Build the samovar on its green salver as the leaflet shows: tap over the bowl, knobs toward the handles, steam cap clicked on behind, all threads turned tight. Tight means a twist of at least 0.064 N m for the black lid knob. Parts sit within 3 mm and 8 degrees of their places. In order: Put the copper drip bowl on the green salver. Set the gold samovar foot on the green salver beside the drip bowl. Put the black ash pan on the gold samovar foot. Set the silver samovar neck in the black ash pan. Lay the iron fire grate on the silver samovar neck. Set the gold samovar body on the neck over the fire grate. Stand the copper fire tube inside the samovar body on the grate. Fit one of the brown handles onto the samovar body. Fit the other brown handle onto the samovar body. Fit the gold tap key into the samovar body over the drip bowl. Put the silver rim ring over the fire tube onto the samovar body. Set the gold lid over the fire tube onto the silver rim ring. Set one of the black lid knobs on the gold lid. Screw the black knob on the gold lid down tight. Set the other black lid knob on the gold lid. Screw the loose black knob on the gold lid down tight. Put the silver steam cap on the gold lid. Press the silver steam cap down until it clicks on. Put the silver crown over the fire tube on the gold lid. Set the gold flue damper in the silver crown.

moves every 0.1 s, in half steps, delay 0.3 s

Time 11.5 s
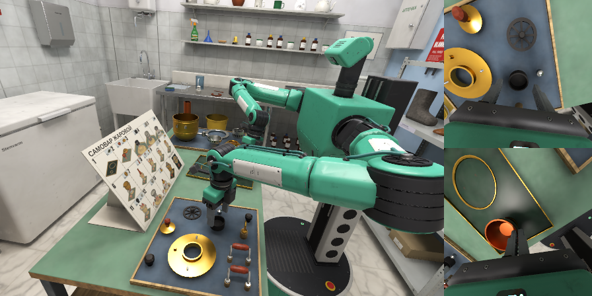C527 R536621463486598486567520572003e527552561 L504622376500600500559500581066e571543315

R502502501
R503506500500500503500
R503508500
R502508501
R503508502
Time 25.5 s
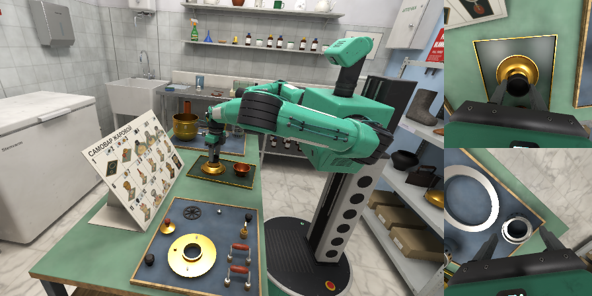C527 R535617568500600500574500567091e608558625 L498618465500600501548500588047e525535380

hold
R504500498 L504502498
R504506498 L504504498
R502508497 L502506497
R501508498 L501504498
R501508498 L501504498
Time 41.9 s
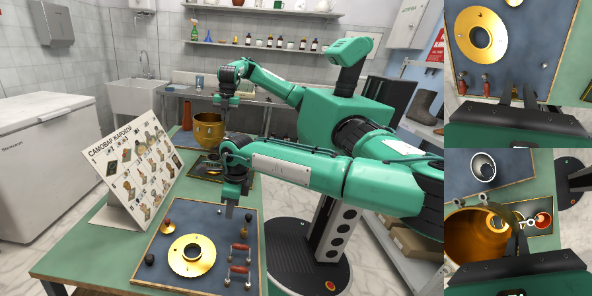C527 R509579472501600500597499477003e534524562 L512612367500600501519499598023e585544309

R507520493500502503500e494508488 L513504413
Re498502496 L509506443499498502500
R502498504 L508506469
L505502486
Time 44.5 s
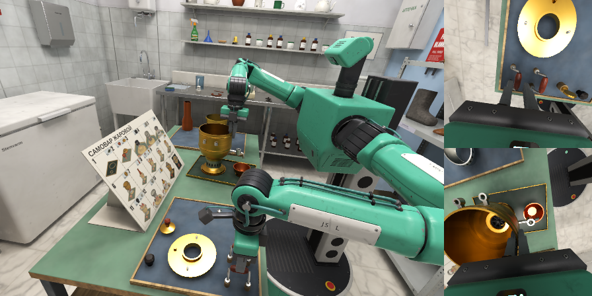C527 R516588460499600500597501476003e531526552 L517615332500600501514499599023e606556302

hold
R502496501
hold
hold
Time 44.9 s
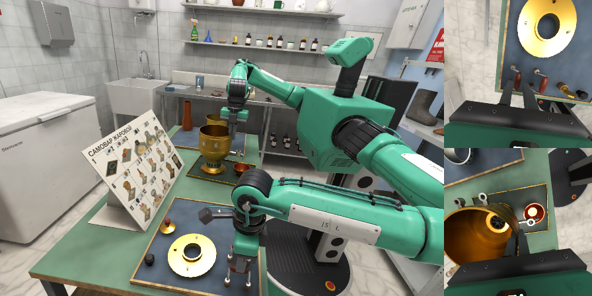C527 R516589460499600500597501476003e530526552 L517615332500600501514499599023e606556302

R500500503500500500540 L502498501500500500507
R500500503500500500540
R503500502500500500540
R503500502499500502530
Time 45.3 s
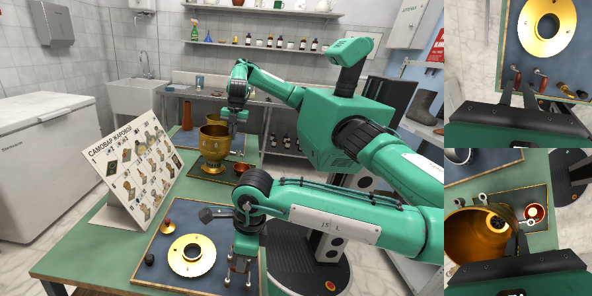C527 R516589460499600500597502476003e530526552 L517615332500600501514499599023e606555302

hold
hold
hold
R502482501
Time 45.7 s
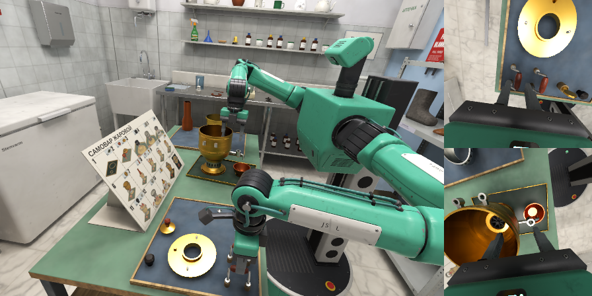C527 R516590460499600500597501476065e530527552 L517615332500600501514499599030e606555302

R502460501
R502432504
R499414509e517460500
R482430539
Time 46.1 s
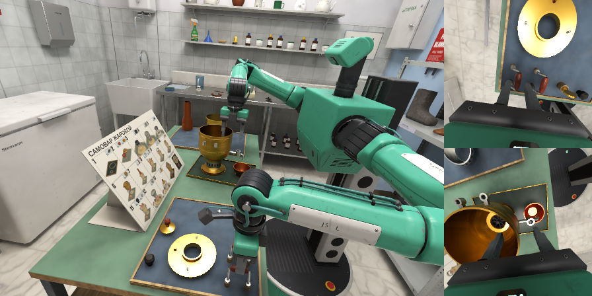C527 R515587460499600500597501476065e530526552 L517615332500600501514499599030e606555302

R461460575
R445486603
R437500615500498500500
R437504615e525524575
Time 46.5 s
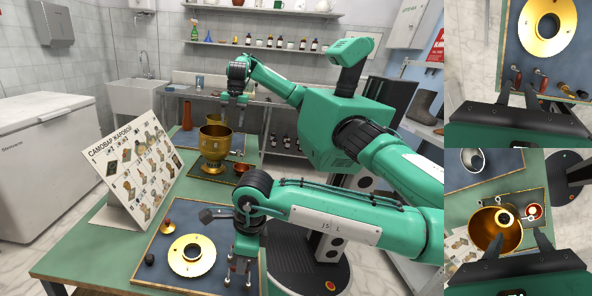C527 R514574463498600500597502476065e534520555 L517615332500600501514499599030e606555302

R439504616e528518567
R439504616
R439506616
R437506618501498498500
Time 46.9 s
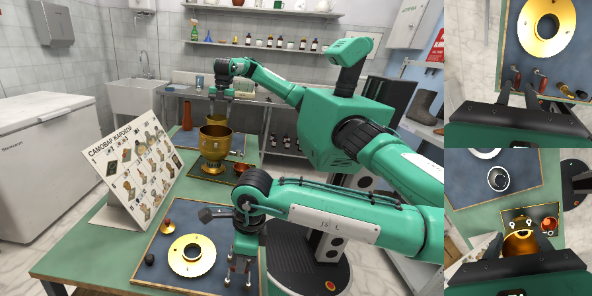C527 R500573489499600500597501477065e539524572 L517615333500600501514499599030e606555302

R436504616
R437504615
R439506616e517514527
R439506616
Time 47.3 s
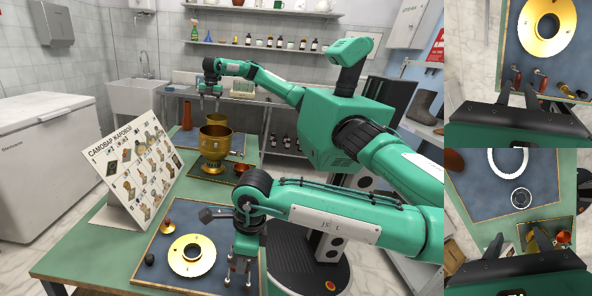C527 R488574511499600500597501478065e545529584 L517615332500600501514499599030e606555302

R439502616500498503500
R439504616
R437504615
R435506614
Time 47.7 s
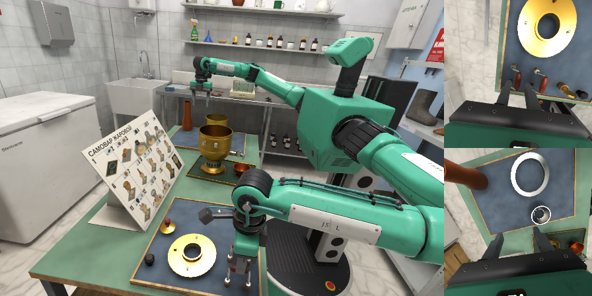C527 R473575538500600500598500478065e549533591 L517615332500600501514499599030e606555302

R437506612502498501500
R444504602
R453504589
R466504564
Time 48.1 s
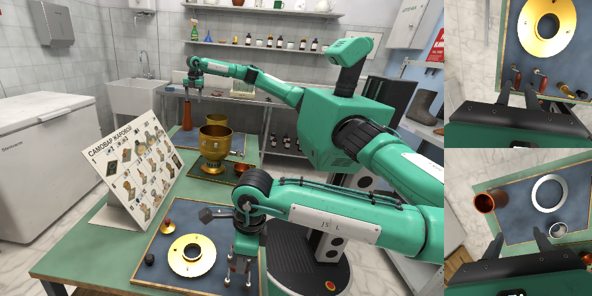C527 R460577563499600499598500479065e549536591 L517615332500600501514499599030e606555302

R479508539
R488506516
R496502505
hold
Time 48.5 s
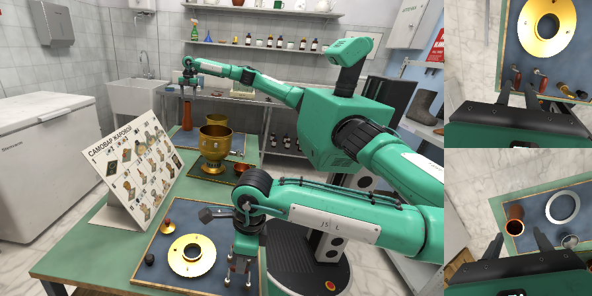C527 R452578579500600500598500480065e544538586 L517615333500600501514499599030e606556302

R503498500500500500500
hold
hold
hold
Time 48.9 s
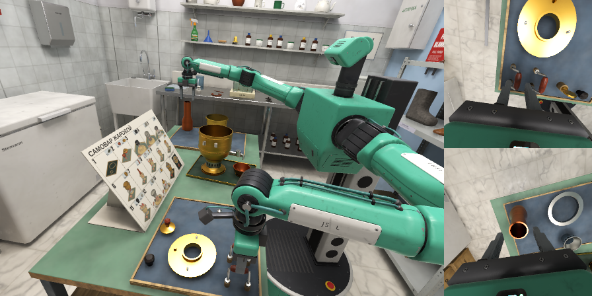C527 R450579581499600500598501480065e543539585 L517615332500600501514499599030e606556302

hold
hold
R504498501 L503498500
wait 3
R503510500
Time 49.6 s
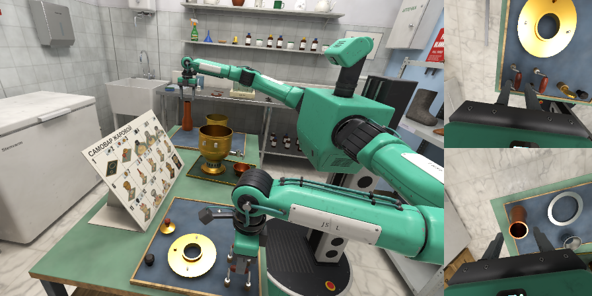C527 R450579581499600500598501480065e543539585 L517615332500600501514499599030e606556302

R504522501
R503532502
R503536502e499508502
R503532500e496510499
R503522500e494510498
